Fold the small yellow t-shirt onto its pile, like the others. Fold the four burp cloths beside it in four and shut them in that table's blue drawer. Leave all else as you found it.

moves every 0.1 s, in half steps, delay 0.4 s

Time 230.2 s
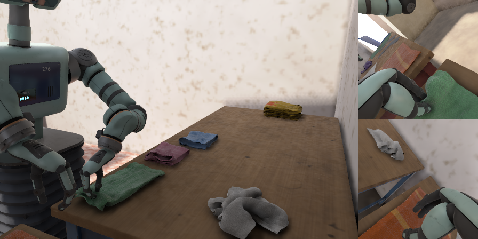C514 R444561365500600500596500474032t513517605i518562606m503561605e363561373 L444588422499600499549501587005t513473605i518456606m504454605e458559513

L501492506
hold
hold
hold
hold
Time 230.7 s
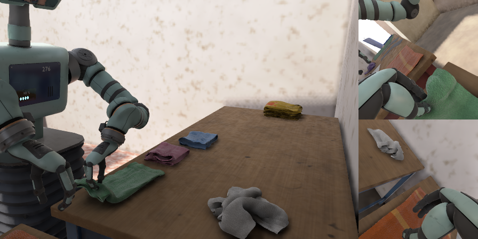C514 R444561365500600500596500474032t513517605i518562606m503561605e363561373 L445584425498600497549504587005t513473605i518456606m504454605e460558516

L499496504
L499498504
hold
hold
hold
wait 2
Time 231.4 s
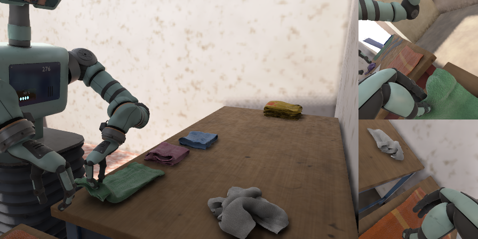C514 R444561365500600500596500474032t513517605i518562606m503561605e363561373 L446584425498600497549504587005t513473605i518456606m504454605e460558516

L502488510498500500500
L506478515496500501500
L511470520494500501500
L515466525495500503500
L514466530495500503500
L514468530493500504500
L516468531493500504500
L517468533493500504500
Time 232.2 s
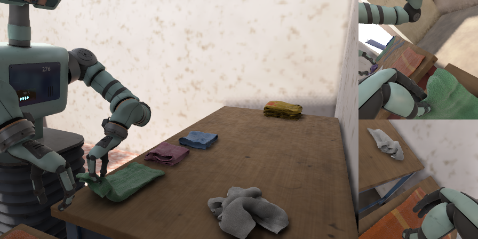C514 R444561365500600500596500474032t513517605i518562606m503561605e363561373 L447580427497600494549507587005t513473605i518456606m504454605e462557519

L517474535493502506500
L520480536493502506500e500506533
L522482538491500504500
L520486536491500504500
L510492524
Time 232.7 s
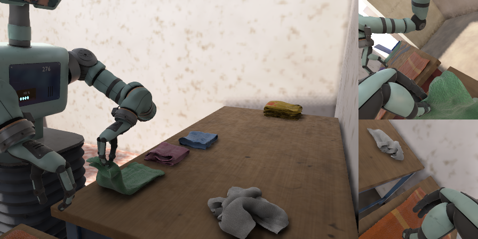C514 R444561365500600500596500474032t513517605i518562606m503561605e363561373 L451571435494599488548514586005t513473605i518456606m504454605e465556528

hold
hold
hold
R499496502
hold
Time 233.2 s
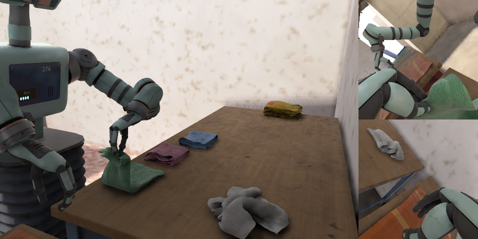C514 R444561365500600500596500474032t513517605i518562606m503561605e363561373 L456568443489598481548522585005t513473605i518456606m504454605e465557537

hold
L505498513496500501500
L516500529493500504500
L520506538491500506500
L521512540491500504500
L520516536493500504500
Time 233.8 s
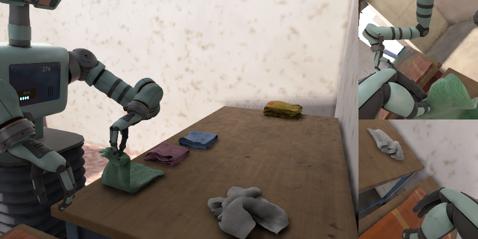C514 R444561365500600500596500474032t513517605i518562606m503561605e363561373 L456568443489598481548522585005t513473605i518456606m504454605e465557537

L519520534493500504500
L517524533493500504500
L514528531495500503500
L513530528495500503500
L513530526495500503500e475522515
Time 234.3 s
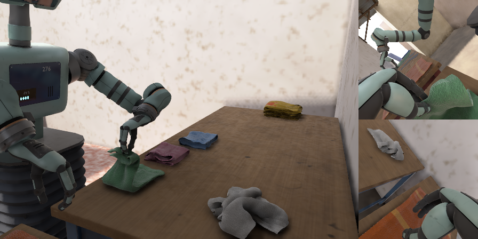C514 R444561365500600500596500474032t513517605i518562606m503561605e363561373 L461570451486596474547529583005t513473605i518456606m504454605e462561547

L513532526495500503500
L512532524494500501500
L512532522496500501500
L509528518497500503500
L506522515
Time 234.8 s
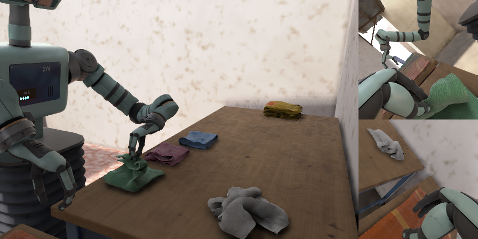C514 R444561365500600500596500474032t513517605i518562606m503561605e363561373 L466578459482593469546536581005t513473605i518456606m504454605e455566554

L505516511498500500500
L502508508
hold
hold
L498498500
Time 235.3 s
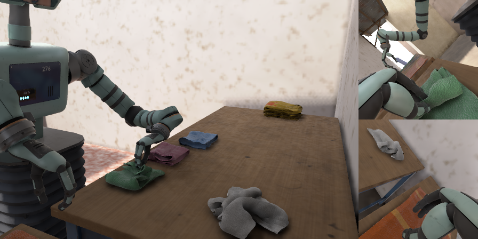C514 R444561365500600500596500474032t513517605i518562606m503561605e363561373 L469588465479591464545541579005t513473605i518456606m504454605e451570557

Lt500498499i500501500m500499500
Lt500504499i500493501m499492500
Lt500509499i500485500m500486500
Lt500510500i499484500m500486500
Li499487499m500490500
Lt500504500
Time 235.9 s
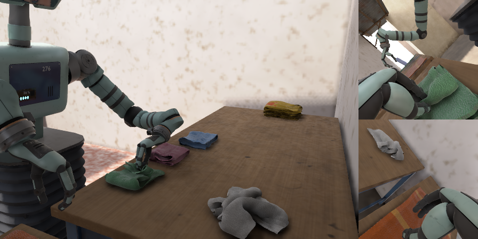C514 R444561365500600500596500474032t513517605i518562606m503561605e363561373 L470589466479591464545542579006t513473605i518455606m504454606e450570557

hold
hold
hold
Li500501500
hold
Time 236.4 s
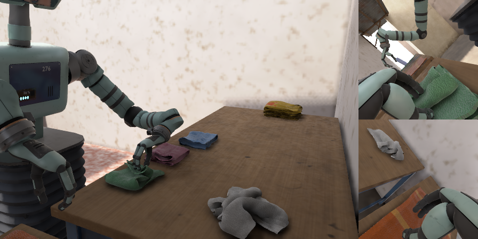C514 R444561365500600500596500474032t513517605i518562606m503561605e363561373 L470589466479591464545542579032t513483605i517438605m503439605e450570557

hold
L501496504501500498500
L502494508505500497500
L505494511511500493500
L509494518516500490500
L510494522518500489500
L511496526520500491500
L511496528518500491500
L513496526518500489500
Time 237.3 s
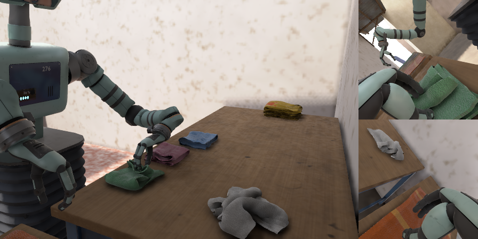C514 R444561365500600500596500474032t513517605i518562606m503561605e363561373 L471589467482593468546537581032t513483604i517439605m503438605e452568558

L513494526518500489500
L513492526516500490500
L510492524515500492500
L510492522511500495500
L509488518507498496500
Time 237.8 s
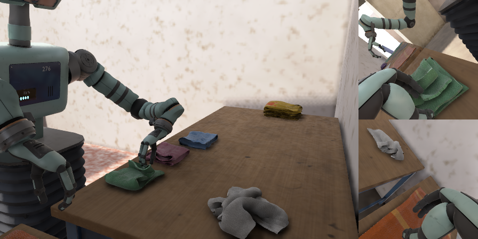C514 R444561365500600500596500474032t513517605i518562606m503561605e363561373 L474589474492599485549517586032t513483604i517439605m503438605e457562562

L508484515505494497500
L505480511503490497500
L507476511504484499500
L506470509502480500500e502492510
L506466509502478500500
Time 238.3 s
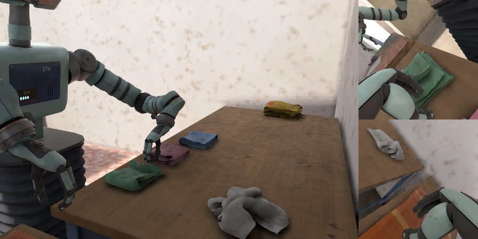C514 R445561365500600500596500474032t513517605i518562606m503561605e363561373 L478587481498600497548504587032t513483604i517439605m503438605e460556565

L503466505502478500500
L503466503500478500500
L502470501500480500500
L500476502500484500500
L500484502500490500500
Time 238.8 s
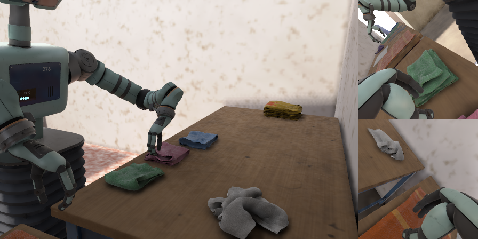C514 R444561365500600500596500474032t513517605i518562606m503561605e363561373 L480580483500600500534500594032t513483604i517439605m503438605e461552568

hold
hold
L498498500
B505501499
B517502498
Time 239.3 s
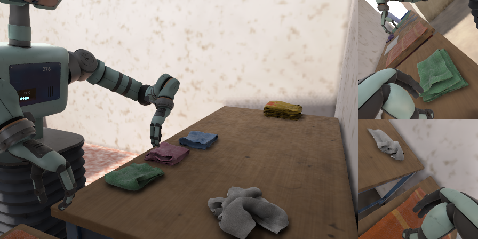C514 R444561365500600500596500474032t513517605i518562606m503561605e363561373 L481574484500600500518500598032t513483604i517439605m503438605e462549571

B528503498
B531503497
B523503498
hold
hold
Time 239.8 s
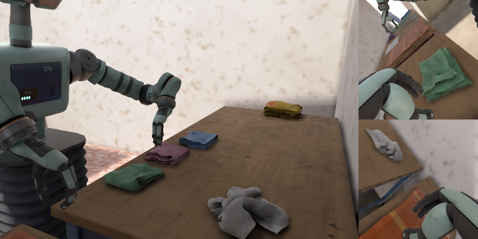C514 R447560364501600500596499473032t513517605i518562606m503561605e366561372 L485573482501600500518500598032t513483604i517439605m503438605e465549570

hold
hold
hold
hold
hold
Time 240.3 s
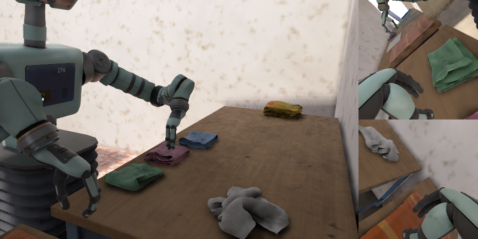C514 R455561361500600500596500473032t513517605i518562606m503561605e374561369 L493573479500600500519500598032t513483604i517439605m503438605e475548567

hold
hold
hold
L514498490500494500500t500499500i500501500m500501500
L530498480500486500500
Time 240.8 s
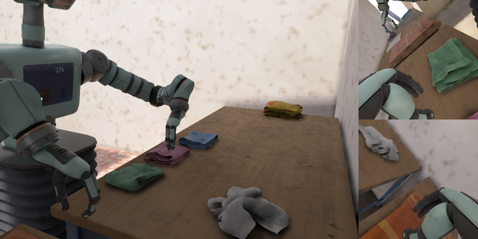C514 R456562361500600500596500473032t513517605i518562606m503561605e374561369 L494574478500600501519500598032t513483604i517439605m503438605e474549566

R500498502 L540498471500480500500
R497496505 L547498465500474500500
R496494507 L548498463500472498500
R496496509500498500500 L548498463500474498500
R496496509 L548500463500474498500
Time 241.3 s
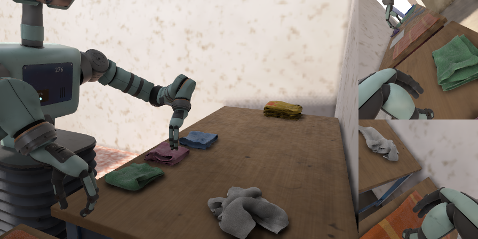C514 R455561361500600500596500473032t513517605i518562606m503561605e374561369 L496574477500600501514499599031t513482604i517439605m503439605e476549564

R496496509 L549502465500474498500
R497494511500498500500 L547502465500474498500e509506452
R497494513 L545502464498474499500
R498494515 L543502464498474499500
R496494517500498500500 L543502464500474498500
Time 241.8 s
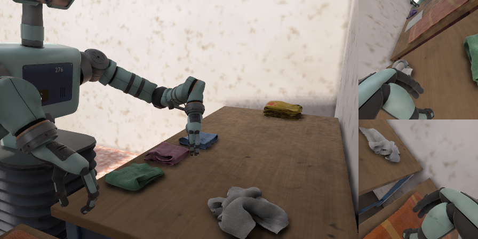C514 R455561363500600500596500474032t513517605i518562606m503561605e374561369 L512575465499600501487499599030t513482604i517440605m503439605e480548553

R496494517 L543504464500474498500
R496494517500498500500 L541504465500476498500
R497494519500496500500 L539506465500476498500
R497494521 L539510465499476496500
R497490530500496498500 L537518466499476496500
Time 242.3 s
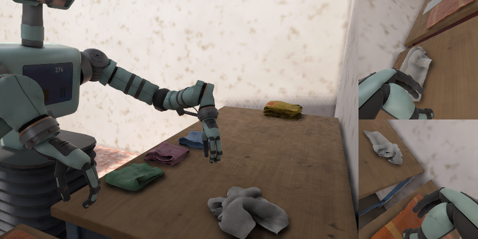C514 R455560367500600500597500475032t513517605i518562606m503561605e374561369 L525576455499600500463499593030t513482604i517440605m503439605e482548541

R497488536500494500500e511502503 L533526469498476499500
R497488538 L528530472498480499500
R499490535500496500500 L525530475499482496500
R499490529 L518524481499486496500
R497492521502496500500 L511516487498490499500
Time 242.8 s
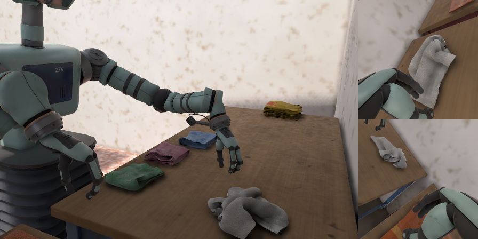C514 R454559372500600500598500478032t513517605i518562606m503561605e374560368 L535580446500600500445500583030t513482604i517440605m503439605e483546527

R497494513 L504506493
L500500500500498498500
hold
hold
L497498503500508498500t500501500i500498500m500499500
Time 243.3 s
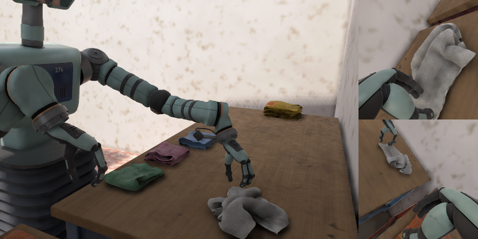C514 R454558380500600500598500482032t513517605i518562606m503561605e376559368 L541587439500600499433501574030t513482604i517440605m503439605e482546517

L497498503501516498500
L497498503503524497500
L497500503503528497500t500501500m500499500
L497500503501530496500
L497500505501532496500
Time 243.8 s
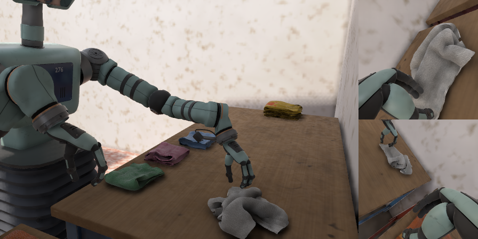C514 R454558380500600500598500482032t513517605i518562606m503561605e376559368 L541588439502600499435502576031t513482604i517439605m503439605e481546516

L497500505501532496500
L497500503501532496500
L495500503501532496500
L495500503501530496500
L495500505501528496500
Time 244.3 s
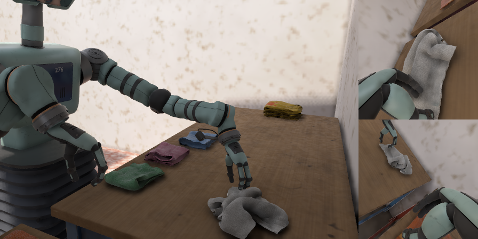C514 R454558380500600500598500482032t513517605i518562606m503561605e376559368 L541589439505600500459502591033t513483604i517438605m503438605e482545516

L497500505501524496500
L497498503501518498500
L495498503501514498500
L497504503
L497512503
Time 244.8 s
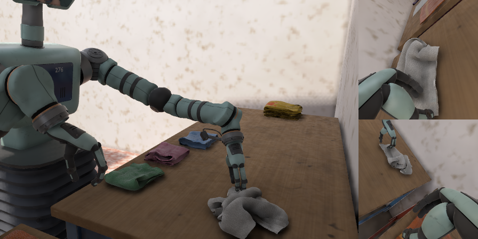C514 R454558380500600500598500482032t513517605i518562606m503561605e376559368 L541590440509600499487502599033t513483604i517438605m503438605e482543513

L497514503
L497512505
L497506503
L497504503
hold
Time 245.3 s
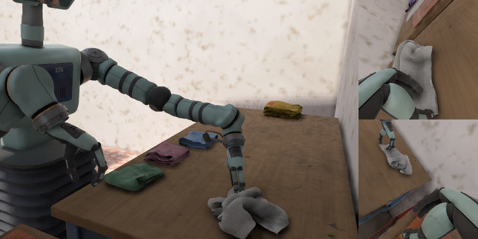C514 R454558380500600500598500482032t513517605i518562606m503561605e376559368 L541592440511599499495502600033t513483604i517438605m503438605e481541510

hold
Li501500500
hold
Lt500497500i501502500m500503500
Lt500495500i500504500m500505500
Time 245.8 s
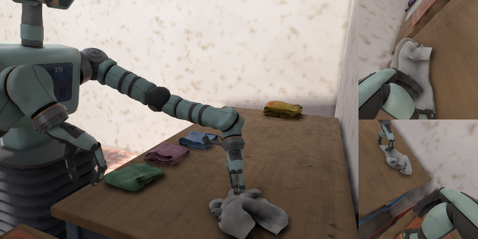C514 R454558380500600500598500482032t513517605i518562606m503561605e376559368 L541595440511599499495502600033t513483604i517438605m503438605e481542508

Lm500505500
Lt500496500i500504500m500505500
Lt500496500i500504500m500505500
Lt500496500i500504500m500505500
Lt500496500i500504500m500506500
Lt500496500i500505500m500506500
Lt500496500m500506500
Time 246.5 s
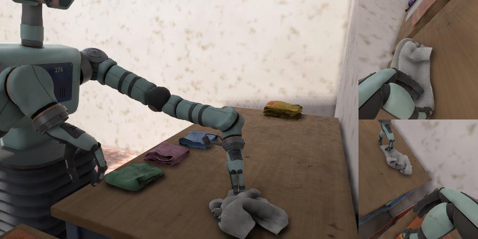C514 R454558380500600500598500482032t513517605i518562606m503561605e376559368 L541594440511599499495502600024t513479604i518441605m503443605e481542508

Lt500496500i500505500
Lt500496500i500505500
Lt500496500i500505500
Li500505500
Lt501487496i500509497m500506498
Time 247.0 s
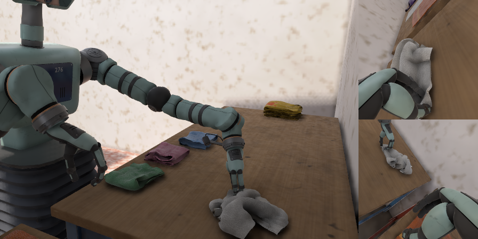C514 R454558380500600500598500482032t513517605i518562606m503561605e376559368 L541594440511599499495502600012t513473604i518446605m503451606e481541508

Lt503475488i499517492m501511495
Lt503475488i499517492m501511495
Lt503480491i499511495m500509496
Lt502484493i500509496m499508497
Lt502486494i501508497m499507497
